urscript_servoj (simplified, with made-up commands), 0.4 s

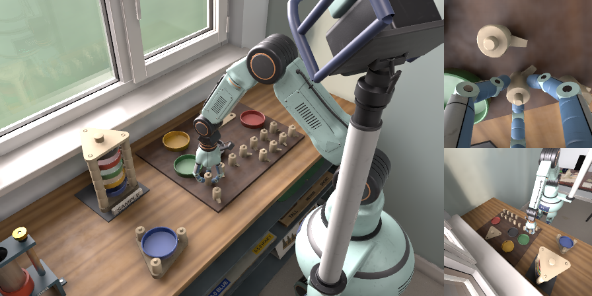R joints -8 41 107 -2 28 -121, 479 68 45, 1 0 -100, -65 76 -1, 27, tips 0 -21 147, 19 11 147, -19 11 147. Torso joints 318. Base. Camera -195 761 1041, 50 -56 -66, -74 -67 2
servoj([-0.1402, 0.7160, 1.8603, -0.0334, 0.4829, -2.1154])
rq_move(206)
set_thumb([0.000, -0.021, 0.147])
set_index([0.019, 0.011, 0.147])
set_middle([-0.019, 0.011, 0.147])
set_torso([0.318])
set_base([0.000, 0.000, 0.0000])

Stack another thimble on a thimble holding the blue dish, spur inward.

rq_move(239)
set_thumb([0.000, 0.003, 0.134])
set_index([-0.010, -0.006, 0.128])
set_middle([0.010, -0.005, 0.128])
